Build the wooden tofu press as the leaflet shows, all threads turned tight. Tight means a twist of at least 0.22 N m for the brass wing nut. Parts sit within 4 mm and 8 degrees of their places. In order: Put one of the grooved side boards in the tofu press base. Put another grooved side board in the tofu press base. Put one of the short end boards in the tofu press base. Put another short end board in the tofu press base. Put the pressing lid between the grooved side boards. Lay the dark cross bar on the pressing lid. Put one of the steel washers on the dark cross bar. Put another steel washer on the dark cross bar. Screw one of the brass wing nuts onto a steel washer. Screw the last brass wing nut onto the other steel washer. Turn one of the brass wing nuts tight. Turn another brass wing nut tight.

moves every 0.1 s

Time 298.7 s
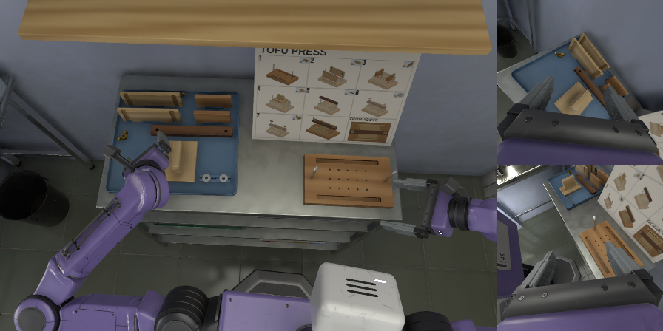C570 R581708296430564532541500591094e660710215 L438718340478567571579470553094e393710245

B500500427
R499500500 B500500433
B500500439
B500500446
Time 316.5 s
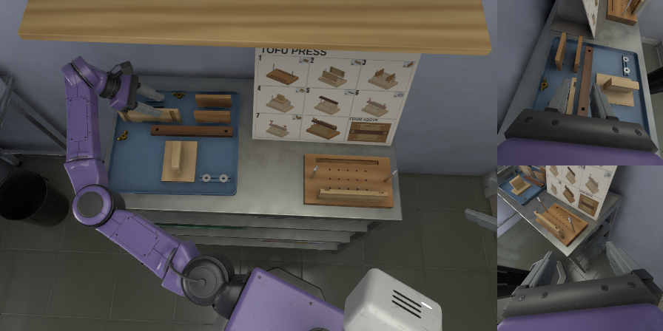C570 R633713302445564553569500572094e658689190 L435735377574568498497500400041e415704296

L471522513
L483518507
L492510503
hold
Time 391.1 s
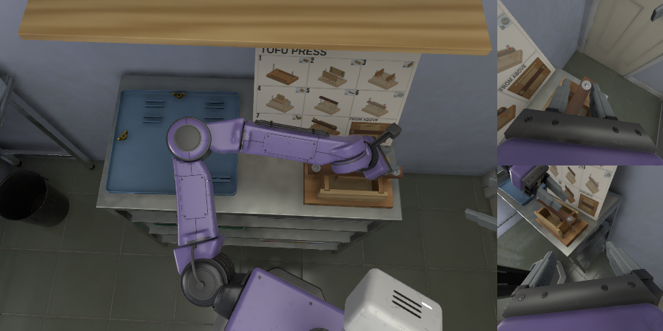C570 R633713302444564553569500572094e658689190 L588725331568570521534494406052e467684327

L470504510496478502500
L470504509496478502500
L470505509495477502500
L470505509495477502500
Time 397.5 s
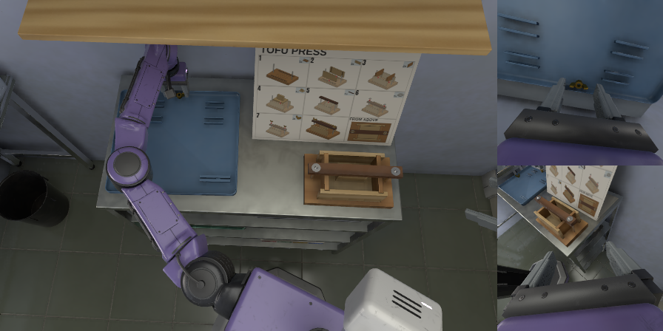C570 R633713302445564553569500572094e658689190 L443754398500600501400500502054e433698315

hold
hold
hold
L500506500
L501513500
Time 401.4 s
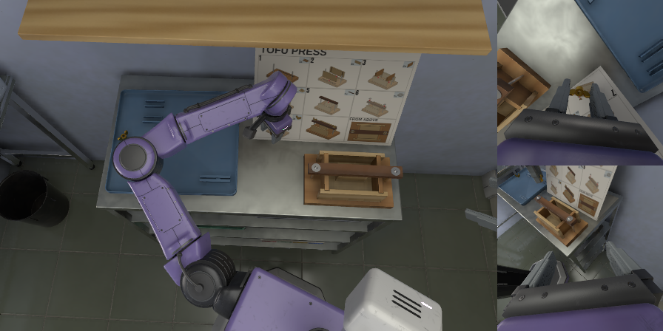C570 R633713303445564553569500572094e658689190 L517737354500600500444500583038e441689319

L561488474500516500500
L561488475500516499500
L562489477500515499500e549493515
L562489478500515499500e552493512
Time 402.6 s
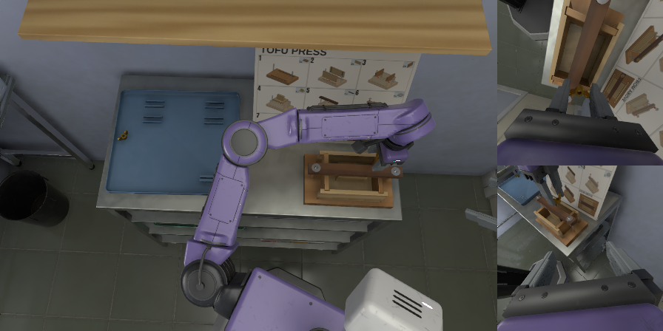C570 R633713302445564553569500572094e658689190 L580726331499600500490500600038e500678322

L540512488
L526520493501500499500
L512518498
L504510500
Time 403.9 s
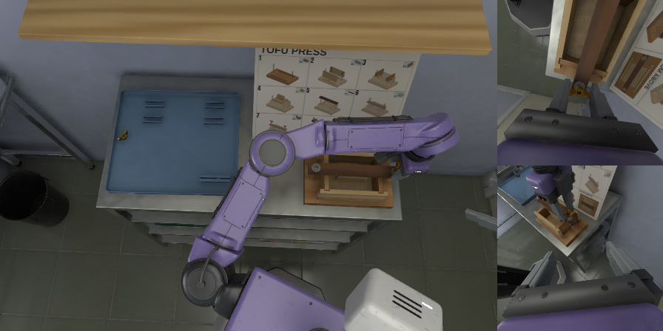C570 R633713302444564553569500572094e658689190 L594732327500600500495500600038e511682318

L500503501
L500504501
L500505500
L500505500
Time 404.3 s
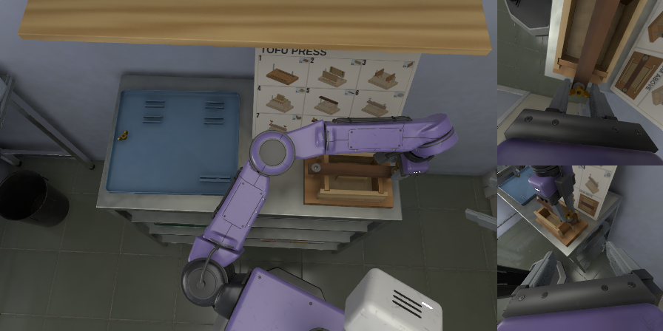C570 R633713302444564553569500572094e658689190 L594733327500600500495500600038e511683318

L500504500
hold
hold
L499503501499508500500
L499503501499516500500
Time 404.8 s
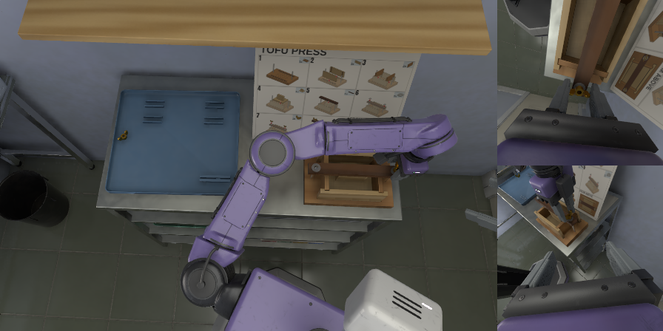C570 R633713302445564553569500572094e658689190 L594733327500600500497500600038e511683319

L499503501499522500500
L500503502499523500500
L500503502499524501500
L500503502500524501500
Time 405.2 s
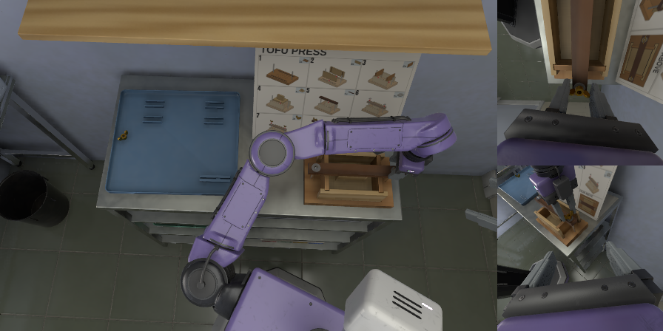C570 R633713302445564553569500572094e658689190 L594733328500600500524500597038e511682318

L500503501500524501500
L500503501499524500500
L500503501499524500500
L500503501500524501500
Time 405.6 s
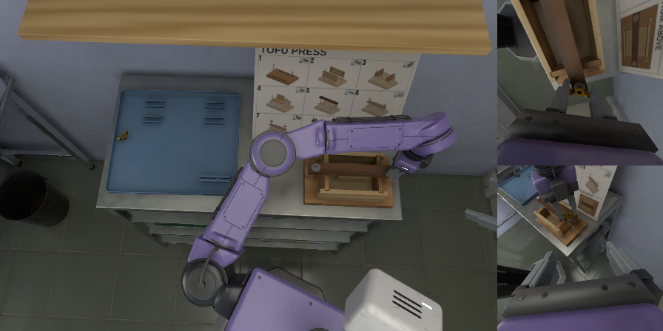C570 R633713302444564553569500572094e658689190 L595733328501600500552500586038e511682318

L500502501500524501500
L500502501500524501500
L501502501500524501500
L501502501500524501500
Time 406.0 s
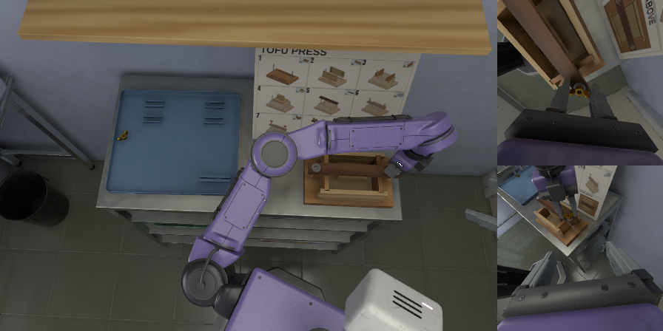C570 R633713302444564553569500572094e658689190 L595733329500600500574500567038e512682318

L501502501500524500500
L501502501499524500500
L501502501499523501500
L501502500500523501500
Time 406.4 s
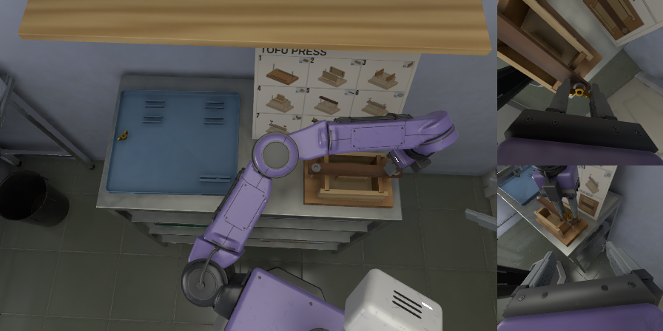C570 R633713302445564553569500572094e658689190 L595733329500600500590500543038e512681317

L501502500500524501500
L501502500500523501500
L500502500500516500500
hold
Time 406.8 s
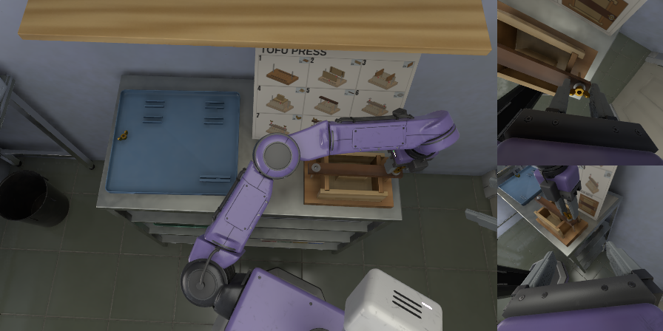C570 R633713302444564553569500572094e658689190 L596733329500600500598500518038e513681317

hold
hold
L499502500500500501512
hold
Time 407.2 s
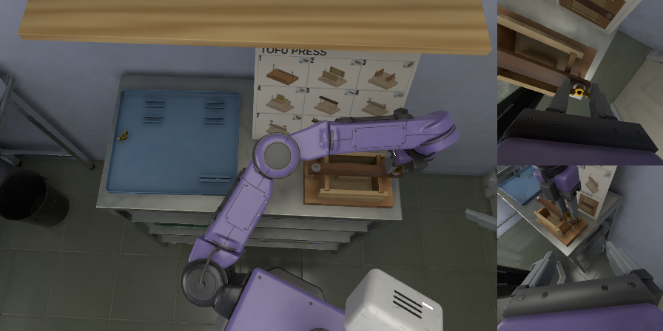C570 R633713302444564553569500572094e658689190 L596733329500600500599500516044e513681317

L500502500
hold
hold
hold
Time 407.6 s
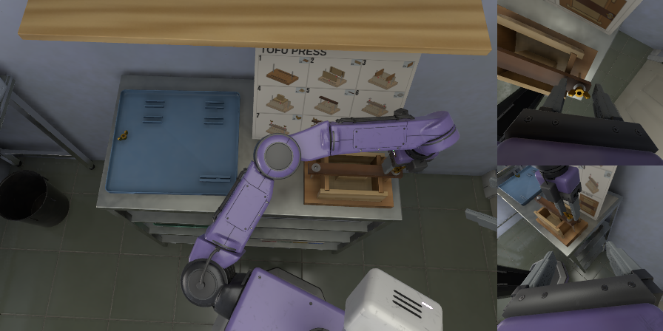C570 R633713302444564553569500572094e658689190 L596734329499600500599501516050e513681317

L499483500
L495468501500499500462
L477465504500493500500
L456475507500485500500
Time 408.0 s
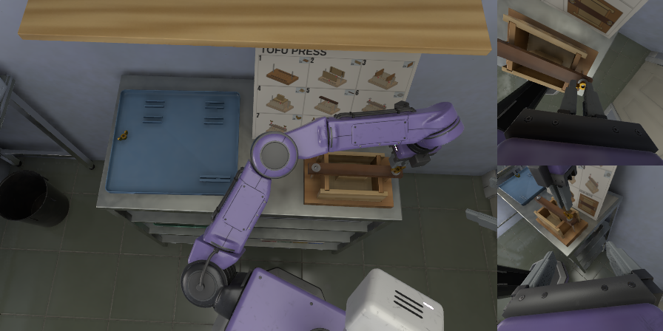C570 R633713302444564553569500572094e658689190 L592725330499600501598500521012e511677316

L441490511500480500500
L434499512499478500500
L433507512499477500500
L434508511499477500500
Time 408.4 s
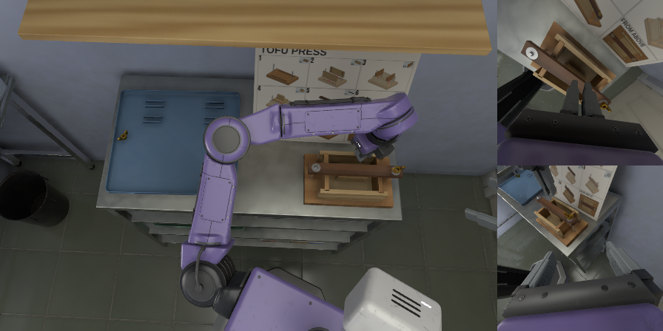C570 R633713303444564553569500572094e658689190 L569724334500600500589500546012e489675323

L434509511500477501500
L434510511500477501500
L433511512500477501500
L433511512499477501500
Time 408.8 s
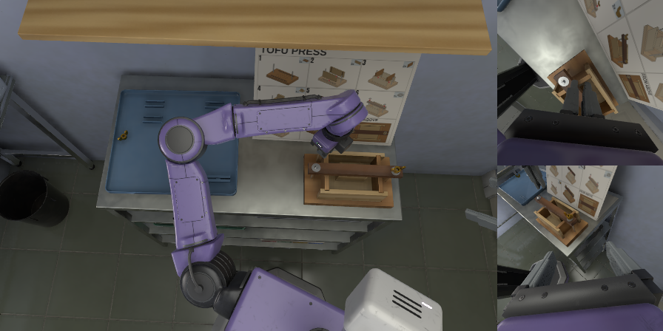C570 R633713302444564553569500572094e658689190 L545728338501600500572499569012e465678324

L433510512499477501500
L434510511499477501500
L434510511500477501500
L434510511500477501500
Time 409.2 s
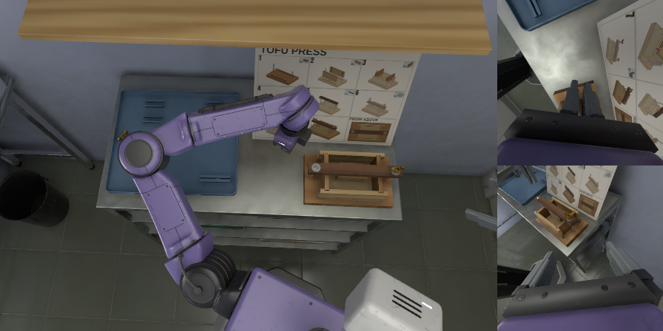C570 R633713302444564553569500572094e658689190 L525730342500600500553500585012e444683319

L434510512500477501500
L434510511500477501500
L434510511500477501500
L434510511500477501500
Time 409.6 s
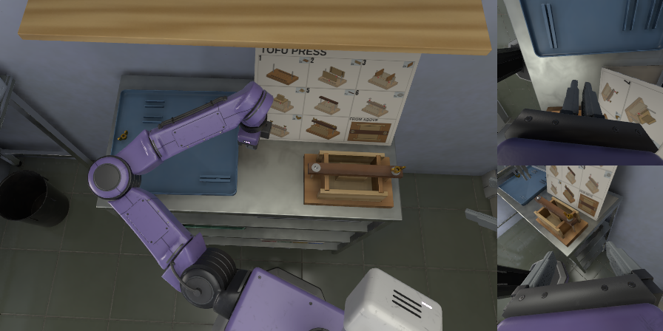C570 R633713302444564553569500572094e658689190 L498734347500600500523500597012e427692308

L434510512499477500500
L433510512499477500500
L433510512500477501500
L433511512500477501500
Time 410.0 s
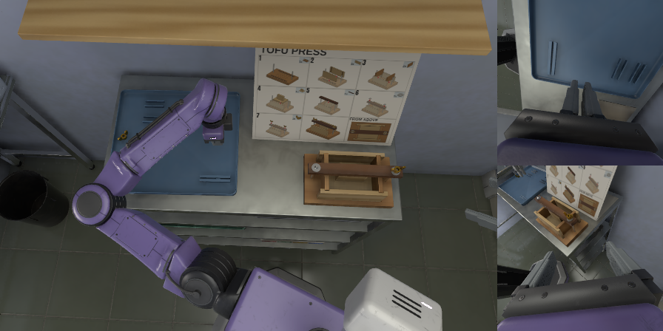C570 R633713302444564553569500572094e658689190 L474738351501600500495500600012e416703297

L434510512500477501500
L434510512500477501500
L434510512500477501500
L433511511499477501500
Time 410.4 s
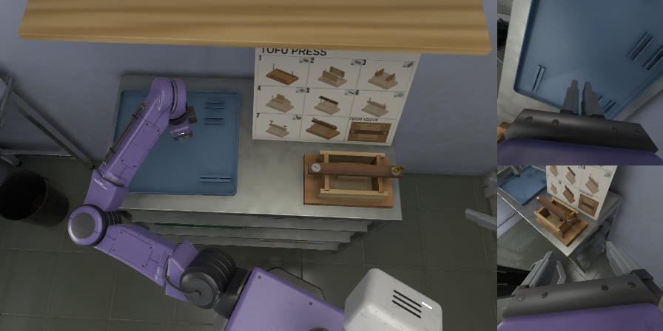C570 R633713302444564553569500572094e658689190 L451741356501600500467500595012e411712287

L433510511499477501500e494507483
L433510511500477501500
L434510512500477502500
L435510512500477501500
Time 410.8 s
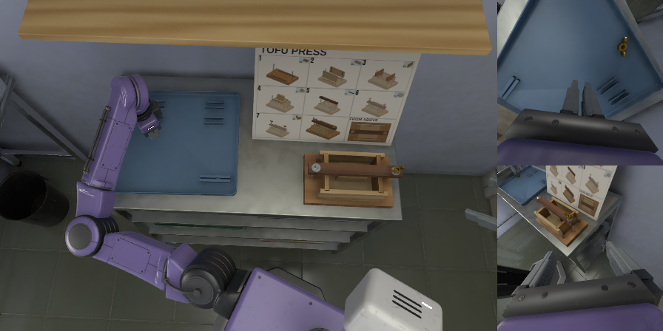C570 R633713302444564553569500572094e658689190 L428745360501600500442501582012e410714282

L437511511500478501500
L441513510500480501500
L448516509500482501500
L458518508500485501500
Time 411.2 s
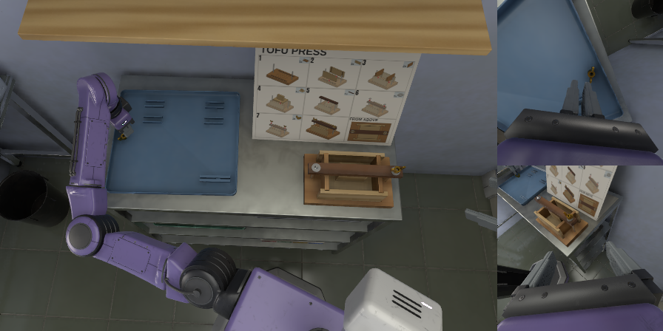C570 R633713302445564553569500572094e658689190 L408749364501600500424501565012e410715282

L473514505
hold
hold
hold
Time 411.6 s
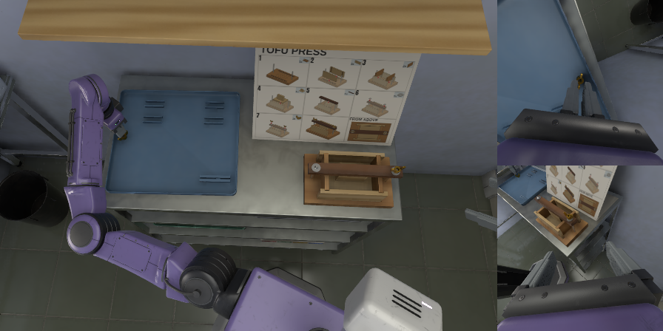C570 R633713302445564553569500572094e658689190 L403752365501600500421501561012e410715283

hold
hold
hold
L500507500
L500513500
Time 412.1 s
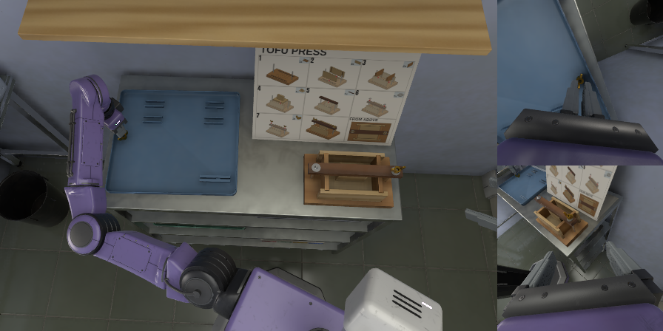C570 R633713302445564553569500572094e658689190 L403753365500600500421500561012e410715283

L500519500
L500518500
L501513500
hold
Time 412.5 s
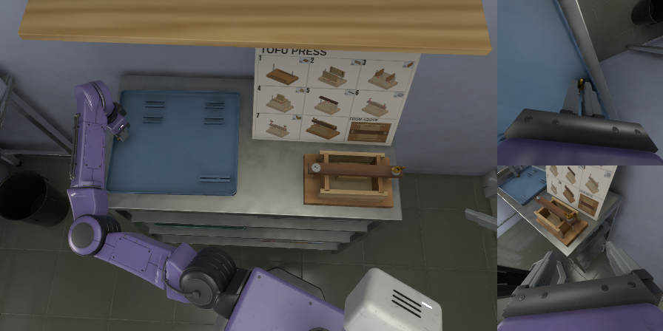C570 R633713303445564553569500572094e658689190 L403759365500600500421501561012e410717282

hold
hold
L500499500500500500488
hold
hold
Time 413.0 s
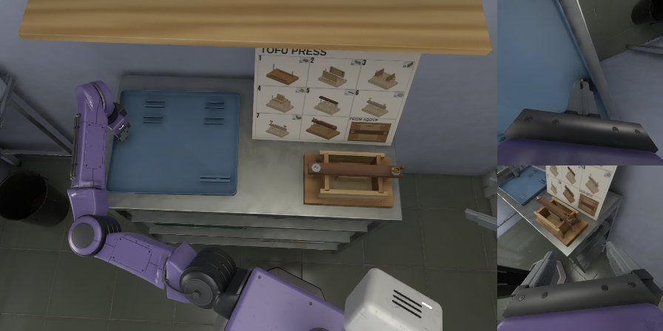C570 R633713302445564553569500572094e658689190 L403759365500600500421501561003e410717282

hold
L500500499
hold
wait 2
L505487499500501500500
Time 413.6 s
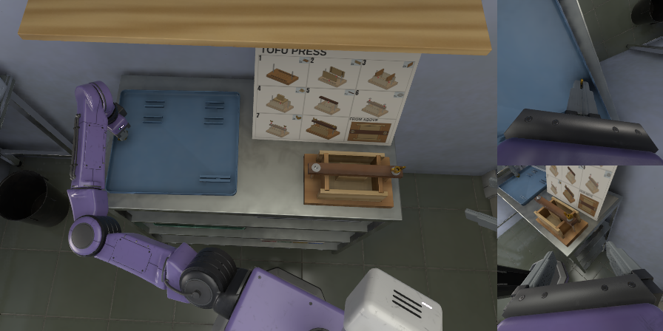C570 R633713302445564553569500572094e658689190 L403759364500600500421500561003e410717282

L513474497
L531469493500503501500
L547473488500505500500
L558480485500507500500
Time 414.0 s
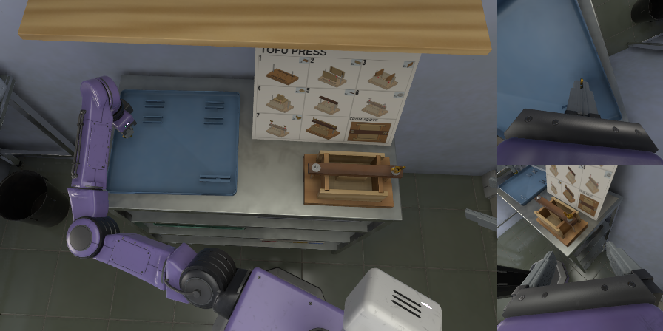C570 R633713302445564553569500572094e658689190 L412750362499600500423499564003e410716281

L561484485500507499500
L562487485499507500500
L563488485499507499500
L564488484499507499500
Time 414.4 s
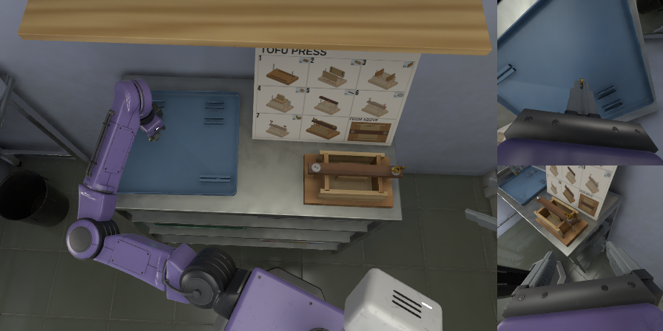C570 R633713302445564553569500572094e658689190 L434745357499600500429499570003e410716281

L564488484500507499500
L563488484500507499500
R498500501500499499460 L563488484500507499500
R489503506497497494460 L563488485499507499500
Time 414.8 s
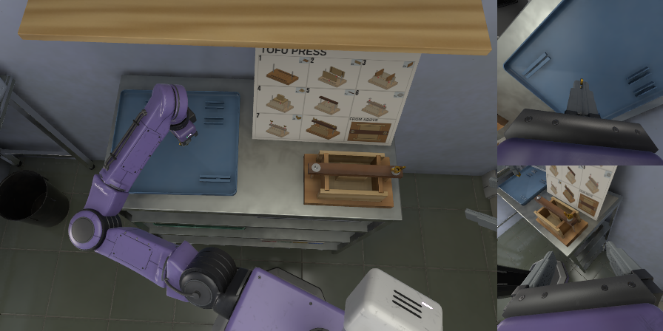C570 R633713303445564553569500572085e658689191 L457740351500600501435499576003e411714286

R479506513493493488463 L563488485499507500500
R471508518491491484500 L563488485500507499500
R469509520490490482500 L563489485500507499500
R469509520490489482500 L563488484500507499500
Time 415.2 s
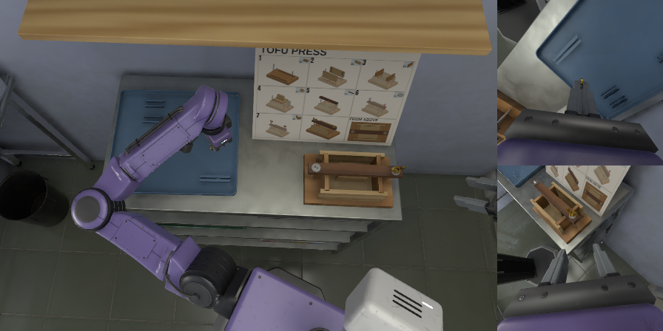C570 R624716308452578541561496579048e656679202 L479736346499600500442499582003e416703296

R470508519490489482500 L563487484500507499500e525463530
R470508520490489482500 L564488484500507499500
R470508520490490482500 L564489485499507498500
R469508520490490482500 L563488485499507498500
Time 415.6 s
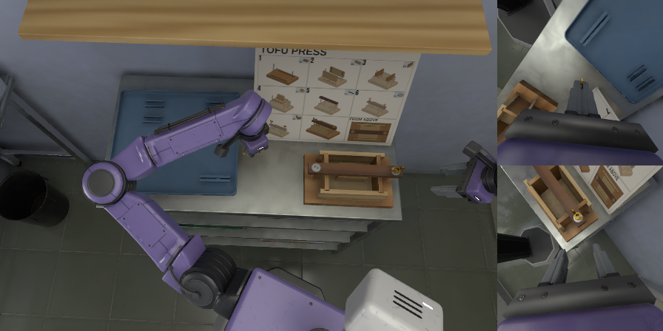C570 R613719315467591524548495587048e648668220 L502732340499600500449499586003e426690307

R470508519490490482500 L563488485500506499500
R470508519490489482500 L563488485500506499500
R471509519490489482500 L562490485500507499500
R473514519491490483500 L560492486500507498500
